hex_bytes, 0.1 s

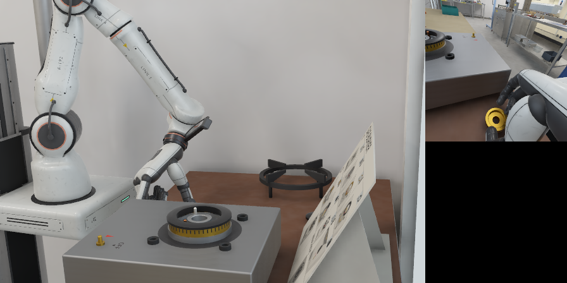R -125 489 1211, 23 91 -34, -83 0 -56, 32, tips 22 29 159, 22 104 161, 9 61 105, -14 57 94, -30 56 84. Base. Camera 514, -1 24 97, 100 4 0

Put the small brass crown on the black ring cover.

7F87F880B800800800C46800800800800800800800800800800800800800800800800800800
